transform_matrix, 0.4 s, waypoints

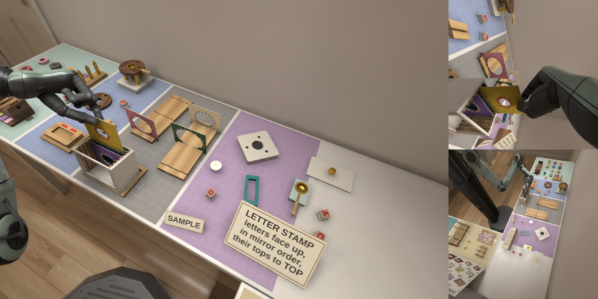R 499 -19 208, -18 -76 -63, 96 -28 7, 0, tips 20 48 148, 22 65 149, 8 54 76, -13 51 67. Base. Camera 155 -409 619, 61 9 -78, 20 -98 5
matrix: 0.229 0.957 -0.175 0.499 0.590 -0.280 -0.757 -0.019 -0.774 0.070 -0.629 0.208; gripper: 0.000; thumb: 0.020 0.048 0.148; index: 0.022 0.065 0.149; middle: 0.008 0.054 0.076; ring: -0.013 0.051 0.067
base: 0.000 0.000 0.000

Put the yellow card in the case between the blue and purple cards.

matrix: 0.243 0.954 -0.174 0.492 0.620 -0.291 -0.728 -0.024 -0.746 0.069 -0.663 0.179; gripper: 0.001; thumb: 0.020 0.057 0.145; index: 0.023 0.057 0.147; ring: -0.013 0.051 0.068
